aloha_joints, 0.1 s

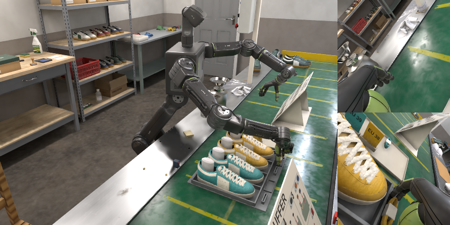R joints 58 40 -73 59 110 -55 -78, 562 -234 28, 9 2 -100, 23 97 4, 66, tips 15 5 124, 24 87 125, 7 87 125, -10 43 56, -22 42 51. L joints 96 24 -126 56 107 -102 165, 517 306 143, -3 -2 -100, 76 -65 -1, 94, tips 15 7 124, 21 -101 126, 4 -101 125, -13 -102 121, -28 -99 105. Torso joints 426. Base. Camera 356 -1493 837, -26 87 -43, 96 28 -1
[1.670, 0.412, -2.202, 0.981, 1.872, -1.783, 2.888, 0.98, 0.015, 0.007, 0.124, 0.021, -0.101, 0.126, 0.004, -0.101, 0.125, -0.013, -0.102, 0.121, -0.028, -0.099, 0.105, 1.016, 0.705, -1.270, 1.033, 1.923, -0.953, -1.363, 0.69, 0.015, 0.005, 0.124, 0.024, 0.087, 0.125, 0.007, 0.087, 0.125, -0.010, 0.043, 0.056, -0.022, 0.042, 0.051, 0.426, 0.000, 0.000, 0.000]

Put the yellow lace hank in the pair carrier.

[1.670, 0.412, -2.202, 0.981, 1.872, -1.783, 2.888, 0.98, 0.015, 0.007, 0.124, 0.020, -0.101, 0.125, 0.004, -0.102, 0.125, -0.013, -0.101, 0.122, -0.028, -0.099, 0.105, 1.015, 0.706, -1.270, 1.033, 1.923, -0.952, -1.362, 0.71, 0.015, 0.003, 0.124, 0.024, 0.089, 0.125, 0.007, 0.089, 0.125, -0.011, 0.044, 0.055, -0.022, 0.042, 0.051, 0.426, 0.000, 0.000, 0.000]
